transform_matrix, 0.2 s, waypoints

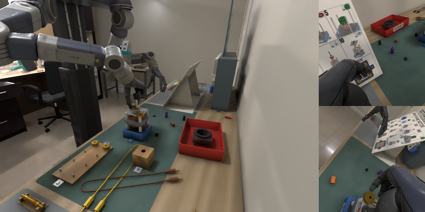R 379 -29 933, 0 0 -100, -10 100 0, 19, tips 15 23 124, 15 70 125, 6 44 73, -10 39 64, -21 39 57. L 242 306 903, 1 -42 -91, -100 -2 0, 95, tips 15 8 124, 21 -101 126, 4 -102 125, -13 -102 121, -28 -100 105. Base. Camera 855 -502 1202, -53 75 -39, 81 59 2
right matrix: -0.995 -0.097 0.002 0.379 -0.097 0.995 0.003 -0.029 -0.002 0.003 -1.000 0.933; gripper: 0.019; thumb: 0.015 0.023 0.124; index: 0.015 0.070 0.125; middle: 0.006 0.044 0.073; ring: -0.010 0.039 0.064; little: -0.021 0.039 0.057
left matrix: 0.016 -1.000 0.013 0.242 -0.905 -0.020 -0.425 0.306 0.425 -0.005 -0.905 0.903; gripper: 0.095; thumb: 0.015 0.008 0.124; index: 0.021 -0.101 0.126; middle: 0.004 -0.102 0.125; ring: -0.013 -0.102 0.121; little: -0.028 -0.100 0.105
base: 0.000 0.000 0.000

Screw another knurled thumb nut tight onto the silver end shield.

right matrix: -0.995 -0.097 0.002 0.379 -0.097 0.995 0.003 -0.028 -0.002 0.002 -1.000 0.933; gripper: 0.018; thumb: 0.015 0.025 0.124; index: 0.015 0.069 0.125; middle: 0.006 0.044 0.074; ring: -0.010 0.040 0.066; little: -0.021 0.039 0.059
left matrix: 0.016 -1.000 0.012 0.242 -0.905 -0.020 -0.425 0.306 0.425 -0.004 -0.905 0.903; little: -0.028 -0.101 0.104
